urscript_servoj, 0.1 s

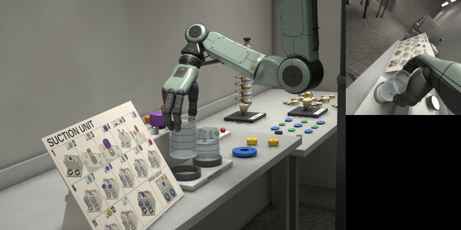R joints 17 -11 122 39 -108 -82, 375 37 187, 4 -1 -100, 21 98 0, 73, tips 19 10 149, 31 103 150, 8 102 150, -13 51 67. Torso joints 819. Base. Camera -186 1564 568, 35 -91 -22, -93 -35 -4
servoj([0.2963, -0.1871, 2.1362, 0.6892, -1.8912, -1.4289])
rq_move(94)
set_thumb([0.019, 0.010, 0.149])
set_index([0.031, 0.103, 0.150])
set_middle([0.008, 0.102, 0.150])
set_ring([-0.013, 0.051, 0.067])
set_torso([0.819])
set_base([0.000, 0.000, 0.0000])

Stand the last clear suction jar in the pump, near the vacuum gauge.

servoj([0.2880, -0.1719, 2.0434, 0.6755, -1.8740, -1.4909])
rq_move(126)
set_thumb([0.020, 0.023, 0.148])
set_index([0.030, 0.097, 0.150])
set_middle([0.008, 0.096, 0.150])
set_base([0.000, 0.000, 0.0001])
